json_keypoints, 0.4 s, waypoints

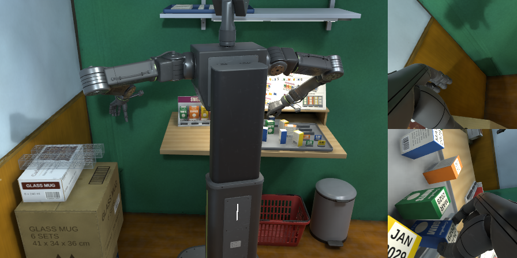R 419 -386 81, 50 -1 -87, 2 100 0, 15, tips 13 21 104, 13 58 105, 5 38 53, -8 34 48, -18 35 44. L 342 429 181, 0 0 -100, -90 -43 0, 81, tips 13 10 103, 18 -89 104, 3 -90 105, -11 -90 102, -24 -88 86. Base. Camera -1270 405 802, 90 -19 -40, -20 -98 0
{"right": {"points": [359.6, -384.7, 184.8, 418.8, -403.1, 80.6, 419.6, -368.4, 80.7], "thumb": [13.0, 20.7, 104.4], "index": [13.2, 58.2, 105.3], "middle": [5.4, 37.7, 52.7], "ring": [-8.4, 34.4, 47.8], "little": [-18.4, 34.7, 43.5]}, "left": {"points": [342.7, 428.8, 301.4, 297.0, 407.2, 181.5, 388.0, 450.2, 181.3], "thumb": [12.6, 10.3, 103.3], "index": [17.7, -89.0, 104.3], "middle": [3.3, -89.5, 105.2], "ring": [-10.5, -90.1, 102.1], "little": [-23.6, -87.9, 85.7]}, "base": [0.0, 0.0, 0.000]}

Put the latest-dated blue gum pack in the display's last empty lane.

{"right": {"points": [383.1, -326.2, 234.7, 443.0, -336.1, 130.7, 443.3, -315.8, 130.9], "thumb": [13.9, 33.0, 101.4], "index": [14.8, 46.0, 102.2], "middle": [5.4, 37.7, 52.5], "ring": [-8.4, 34.5, 47.4], "little": [-17.7, 33.8, 44.0]}, "left": {"points": [342.1, 429.0, 301.5, 296.6, 407.4, 181.5, 387.6, 450.3, 181.4]}, "base": [0.0, 0.2, 0.000]}
